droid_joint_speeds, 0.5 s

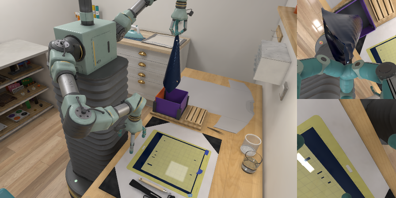R joints 70 42 -97 118 101 -96 -10, 374 -174 872, -9 0 -100, -46 89 4, 125, tips 0 -71 147, 61 35 147, -61 35 146. L joints 156 54 -135 106 164 -116 -104, 391 347 1281, 0 0 -100, 100 -2 0, 0, tips 0 -2 132, 10 -6 129, -9 -5 133. Torso joints 451. Base. Camera 725 -817 1616, -32 77 -56, 91 42 5

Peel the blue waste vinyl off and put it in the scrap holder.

[0.00, 0.00, 0.00, 0.00, 0.00, 0.00, 0.00, 0.12, 0.000, 0.000, 0.000, 0.000, 0.000, 0.000, 0.000, 0.000, 0.000, 0.00, 0.00, 0.00, 0.00, 0.00, 0.00, 0.00, 0.95, 0.000, 0.000, 0.000, 0.000, 0.000, 0.000, 0.000, 0.000, 0.000, 0.000, 0.000, 0.000, 0.000]
